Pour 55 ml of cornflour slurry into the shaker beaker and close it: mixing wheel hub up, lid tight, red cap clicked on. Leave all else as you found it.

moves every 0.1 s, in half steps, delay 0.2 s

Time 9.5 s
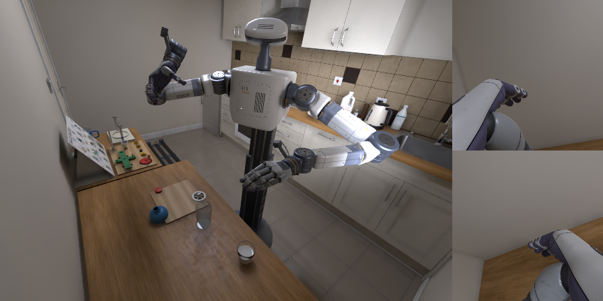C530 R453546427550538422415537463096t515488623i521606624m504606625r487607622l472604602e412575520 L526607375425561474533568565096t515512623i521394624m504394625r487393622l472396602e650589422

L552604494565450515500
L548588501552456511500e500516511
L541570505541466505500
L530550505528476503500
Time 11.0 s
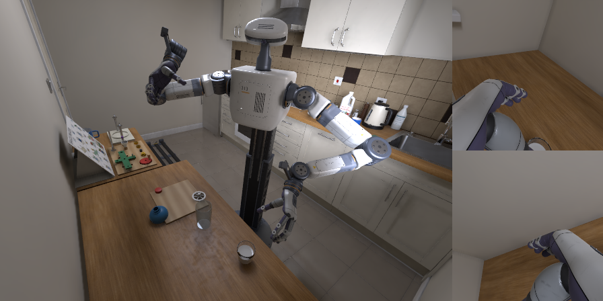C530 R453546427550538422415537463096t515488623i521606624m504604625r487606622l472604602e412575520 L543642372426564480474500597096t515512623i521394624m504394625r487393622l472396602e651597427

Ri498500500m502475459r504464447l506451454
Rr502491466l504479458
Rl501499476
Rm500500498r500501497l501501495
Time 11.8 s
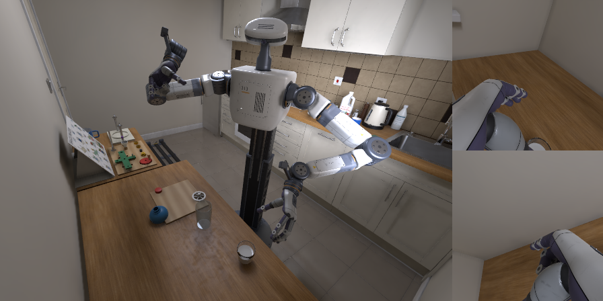C530 R453546427550538422415537463072t515488623i516605624m506543575r490540567l479538562e412575520 L543642372426564480474500597096t515512623i521394624m504394625r487393622l472396602e651597427

R538518491498490472500l500501499e504516501
R551522489499488462500e504522501
R561526491499486450500e507532504
R569524494501484441500e508536506
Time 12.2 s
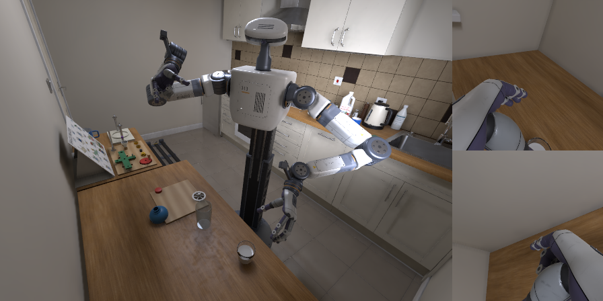C530 R457547426555533423419544460072t515488623i516605624m506543575r490540566l479538560e413577520 L543642372426564480474500597096t515512623i521394624m504394625r487393622l472396602e651597427

R575524497504482429500e510540510
R578520502508482419500e511544511
R578514505513484410500e513550513
R575508511518484398500e518554513
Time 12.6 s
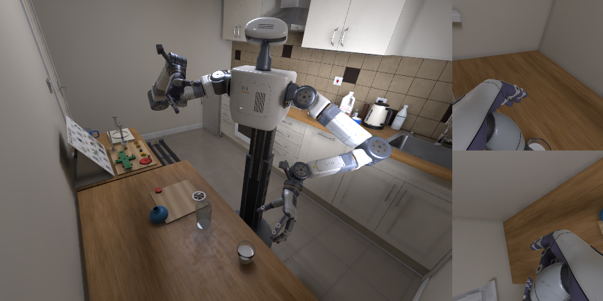C530 R472551424572505431450572453072t515488623i516605624m506543575r490540566l479539559e414584521 L543642372426564480474500597096t515512623i521394624m504394625r487393622l472396602e651597427

R565502515526484389500e520556520
R552496516531486380500e522558526
R534492515538486373500e526560530
R515492513544488368500e531562534
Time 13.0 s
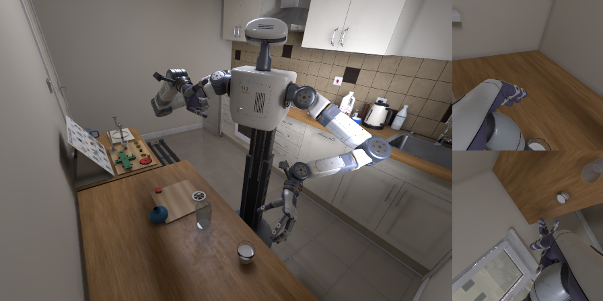C530 R485552426571469436502591458072t515488623i516605624m506543575r490540566l479539559e418594523 L543642372426564480474500597096t515512623i521394624m504394625r487393622l472396602e651597427

R494496508550488362500e533560537
R476508501553488359500e535558541
R458522494556488356500e539556543
R445542489559490354500e543556547
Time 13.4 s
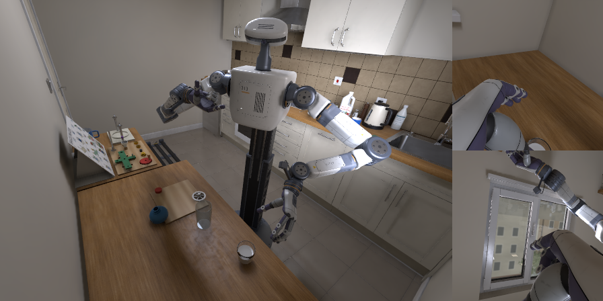C530 R489549428526439425584552488072t515488623i516605624m506543575r490540566l479539559e423606530 L543642372426564480474500597096t515512623i521394624m504394625r487393622l472396602e651597427

R436562489559494354500e546552550
R431586489559498354500e546548553
R432606496554502358500e546542556
R438626502551508361500e546536556
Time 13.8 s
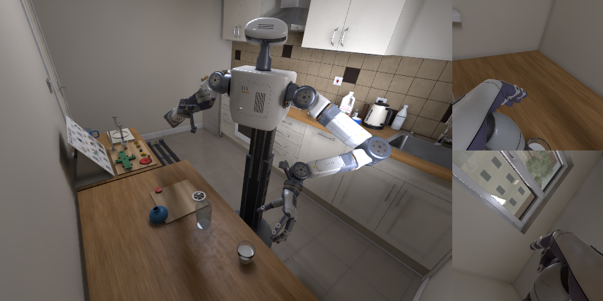C530 R477558426483471406591458496072t515488623i516605624m506543575r490540566l479539559e431616539 L543642372426564480474500597096t515512623i521394624m504394625r487393622l472396602e651597427

R448638512551514366500e546530556
R459648523550518373500e545524554
R473652535547524385500e540518553
R485652545544528393500e538512550
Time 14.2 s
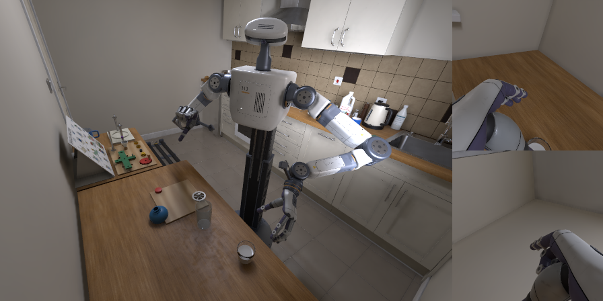C530 R464584426479528406519407468072t515488623i516605624m506543575r490540566l479539559e440623550 L543642372426564480474500597096t515512623i521394624m504394625r487393622l472396602e651597427

R496642554542530403500e536510546
R505630559541532416500e535506541
R513616562538532427500e531504537
R519604562536530437500e526502533
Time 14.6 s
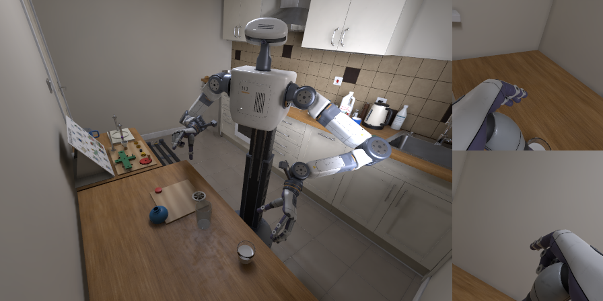C530 R462615435501563423447435446072t515488623i516605624m506543575r490540566l479539559e448626561 L543642372426564480474500597096t515512623i521394624m504394625r487393622l472396602e651597427

R520586558530526448500e521502527
R519568551527522459500e517500523
R515552541520518469500e514498517
R511536531516512479500
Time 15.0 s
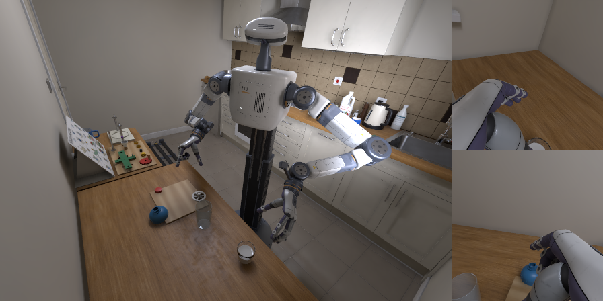C530 R466636448519576437416479450072t515488623i516605624m506543575r490540566l479539559e454627568 L543642372426564480474500597096t515512623i521394624m504394625r487393622l472396602e651597427

R507522518510508487500
R503508509
hold
hold
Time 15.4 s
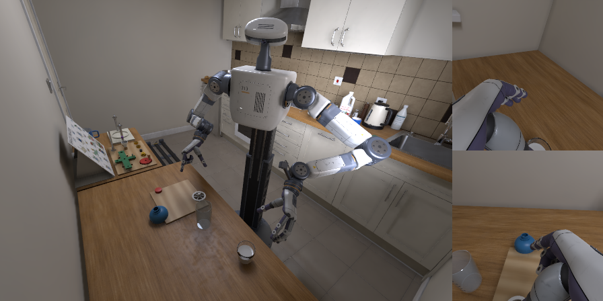C530 R468644455526579444410499457072t515488623i516605624m506543575r490540566l479539559e456626571 L543642372426564480474500597096t515512623i521394624m504394625r487393622l472396602e651597427

R501530496t500504501i499496501 L496528499t500496501i500504501m500505500r500505500l500503502
R504562493t500512501i499489501 L489560497
R507596490t500511501i500489501e528512509 L485594496i500506501m500505500r500505500l500503502
R506608489t500513500i500487500 L485606496t500496500m500501500r500505500l500504502e466560517
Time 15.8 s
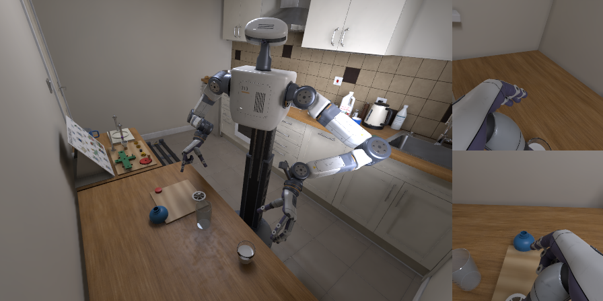C530 R468646455526579444409500458071t515488623i515605624m506543575r490540566l479539559e457627571 L543643372426564480474500597096t515511623i521395625m504395625r487394622l472396602e650598427

R504600490t500512500i500487500 L486598497t500487502i500506501m500503500
R502576493t500513500i500487500 L489574497t500497500i500501500m500503500r500502500
R503542497t500514500i500487500 L494540500500500500500t500487502i500507501m500505500
Rt500512500i500488500 Lt500504499i500499499m500501500
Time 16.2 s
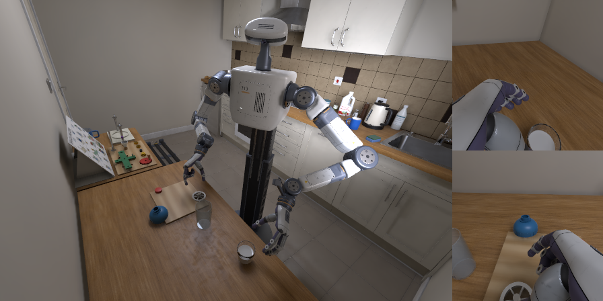C530 R470666453526579444409500458047t515504624i515588625m506543575r490540566l479539559e463629572 L540662371426564480474500597089t515504625i521402626m504399625r488401622l472401605e644609430

Rt500510500i500495500 L500500500
Rt500502500i500495500 Li500496499m500499500
Rt500502500
Rt500498500i500499500
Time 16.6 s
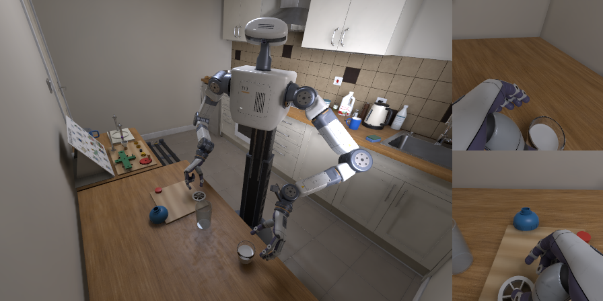C530 R470671452526579444409500458027t515518624i515575625m506543575r490540566l479539559e465630572 L539667371426564480474500597080t515499625i521405626m504403625r488401622l472402605e642612432

Rt500512498i501489498m500500498r500500499l500500499
R501502501t500501500i500499500m500501500r500500499l500499500 L501502501
R510516504t501514497i501487497m500500498r500500498l500500499 L496518504
R521530507t500497501i499504501m500500501r500500501l500500501 L489534508
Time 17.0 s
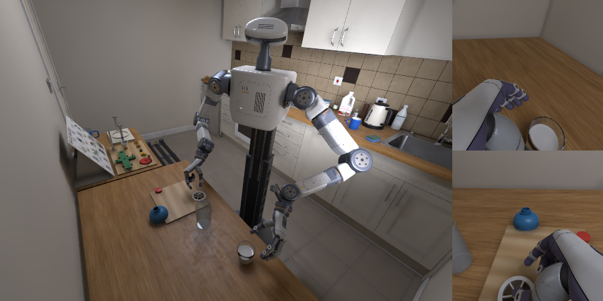C530 R470671452526579444409500458017t515524624i516568625m506543573r490540566l479539559e465630572 L539667371426564480474500597087t515504624i521402625m504402625r488401622l472402605e642612432

R521540502r500500501 L477540505
R514542495 L473536498
R507544490e513512487 L469532494
R506538489i500501500 L468532492
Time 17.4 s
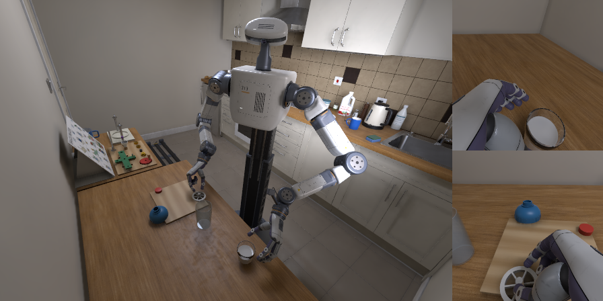C530 R473677453526579444409500458017t515524624i515569625m506543574r490540566l478539560e469632573 L536674372426564480474500597087t515504624i521402625m504402625r488401622l472402605e639616434

R503524492 L469530491e465522495
L472526491
Ri500501500 L483516494
Rt499499500
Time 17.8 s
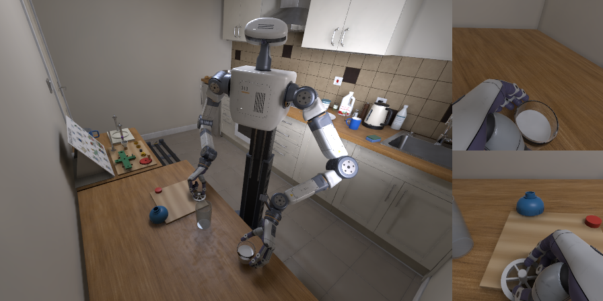C530 R474683451526579444409500458019t516523625i515570625m506543574r490540566l478539560e472634570 L530680371426564480474500597087t515504624i521402625m504402625r488401622l472402605e632622434

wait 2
Rt499505500i500496500 Lt500495500i500506500m500505500r500505500l500501500
hold
Ri500496500 Lt500495500i500506500m500505500r500505500l500499500
Rt500505500i500496500 Lt500495500i500506500m500505500r500505500l501509504
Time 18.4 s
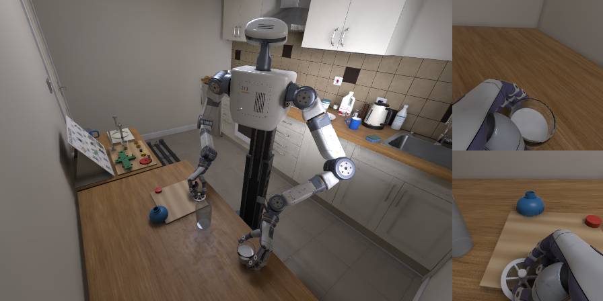C530 R474683451526579444409500458019t516524624i515571625m506543574r490540566l478539560e472634570 L529681370426564480474500597085t515503624i521403625m504403625r488402622l472402606e629623433

Rt500504500i500496500 Lt500495500i500506500m500505500r500505500l501515504
Rt500504500i500496500 Lt500495500i500506500m500505500r500505500l500502501
Rt500505500i500495500 Lt500495500i500506500m500505500r500505500l500504500
Rt500505500i500495500 Lt500495500i500506500m500505500r500505500l500504500
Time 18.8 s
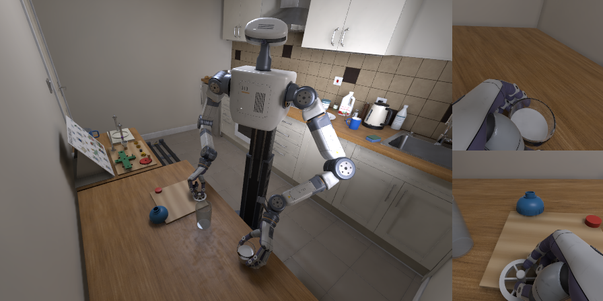C530 R474683451526579444409500458010t515530625i516566625m506543574r490540566l478539560e472634570 L529681370426564480474500597071t515496624i521412625m504410625r488409622l473410609e629623433

Rt500505500i500495500 Lt500495500i500506500m500505500r500505500l500507501
Rt499499500i500495500 Lt500496500i500505500m500505500r500505500l500505500
Lt500501500i500500501m500505500r500505500l500504500
Rt500507498i501495498r500500499l501500499 Lt500501500i500499500m500505500r500505500l500504500
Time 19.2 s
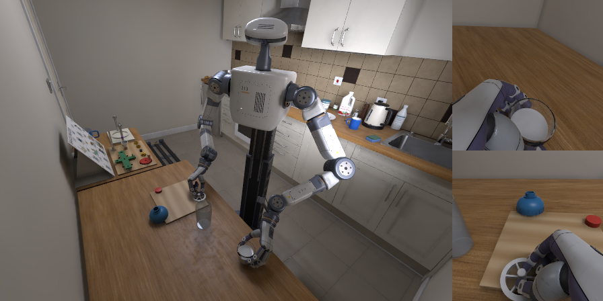C530 R474683451526579444409500458003t515534625i516561626m506543574r490540566l478539560e472634570 L529681370426564480474500597060t515491624i521418625m504416625r488415622l473416609e629623433

Rt501515496i501491497m500500497r500500497l501500497 Lt500497500i500501500m499500500r500505500l500503500
Rt502519494i502488495 Lt500490500i500505500m500501500
Rt501512496i501492497m500500497r500500497 Lt500484499i500507499m500501499
Rt501507498i501495498m500500497r500500497l501500497 Lt501484499i500508499m500503499
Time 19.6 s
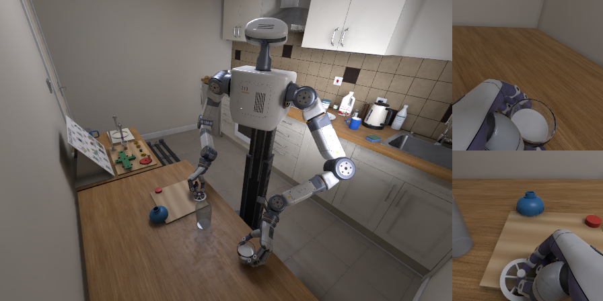C530 R474683451526579444409500458002t515534625i516559625m506543574r490540565l479539559e472634570 L529681370426564480474500597059t515492624i521418626m504419625r488421622l472420609e629623433

R500492500t501506498i501494498m500500497 L500490500t501484499i500509499m500505499r500502500l500501500
R500478500m500500497r500500497 L500472500
R499466504500494500500m500500497l500501498 L496452504500502500500
R496460513500486500500 L487442510499506499500l500501500
